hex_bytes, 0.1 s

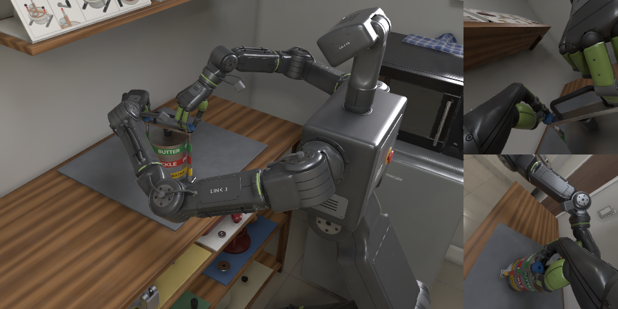R -92 714 1205, -12 98 13, -76 -1 -65, 19, tips 15 31 124, 24 64 125, 6 65 125, -10 41 58, -22 40 53. L -236 708 1257, 2 82 58, -2 58 -82, 0, tips 14 -47 122, 24 -49 125, 6 -51 126, -10 -41 61, -21 -40 55. Base. Camera 933, 3 56 83, 100 -5 0

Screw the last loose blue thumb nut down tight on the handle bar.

800800800800800800CF28007BF80D80183380D7F482780D800800800800800800800800800800800800FFF7F484D8248007E88198107DA819800800800800800800800800800
